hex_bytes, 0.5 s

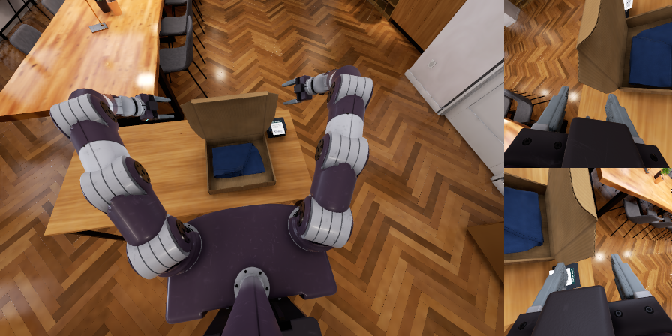R 163 593 693, -64 64 42, -12 -62 77, 70. L -373 588 595, 49 65 59, 13 61 -78, 60. Base. Camera 1004, 0 89 45, 100 0 0

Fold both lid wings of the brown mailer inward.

81B7F390180080080040F8197EB94C7F67EB80F514800800800
